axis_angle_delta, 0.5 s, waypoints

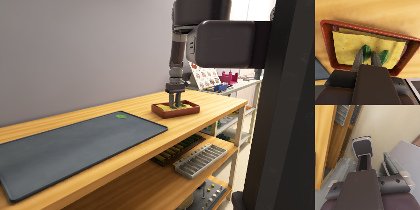R 322 -139 1098, 0 0 -100, 0 -100 0, 94. L 551 222 901, -1 0 -100, 50 -87 -1, 28. Base. Camera -437 267 1195, 96 5 -29, 5 -100 2

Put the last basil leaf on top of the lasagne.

right position: 0.0 0.1 0.0; rotation: 0.09 -1.00 -0.01 0.1
left position: -2.8 7.1 4.2; rotation: 0.00 -0.05 1.00 6.0
base: 0.0 0.0 0.0
